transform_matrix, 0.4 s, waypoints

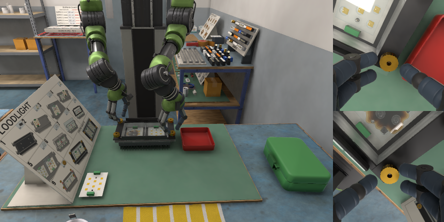R 379 -91 861, 0 0 -100, 82 -57 0, 26, tips 0 -22 145, 12 21 146, -12 21 146. L 480 131 862, 0 -1 -100, -37 93 -1, 26, tips 0 22 145, 12 -21 146, -12 -21 146. Base. Camera 1183 70 1347, -87 4 -50, 5 100 1
right matrix: 0.572 0.820 0.002 0.379 0.820 -0.572 -0.004 -0.091 -0.002 0.003 -1.000 0.861; gripper: 0.026; thumb: 0.000 -0.022 0.145; index: 0.012 0.021 0.146; middle: -0.012 0.021 0.146
left matrix: -0.929 -0.369 0.002 0.480 -0.369 0.929 -0.007 0.131 0.001 -0.007 -1.000 0.862; gripper: 0.026; thumb: 0.000 0.022 0.145; index: 0.012 -0.021 0.146; middle: -0.012 -0.021 0.146
base: 0.000 0.000 0.000

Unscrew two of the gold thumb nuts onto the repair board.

right matrix: 0.999 -0.045 -0.005 0.378 -0.045 -0.999 -0.002 -0.091 -0.005 0.002 -1.000 0.861; gripper: 0.025
left matrix: -0.807 0.590 0.000 0.479 0.590 0.807 -0.004 0.132 -0.003 -0.003 -1.000 0.862; gripper: 0.025; thumb: 0.000 0.021 0.145
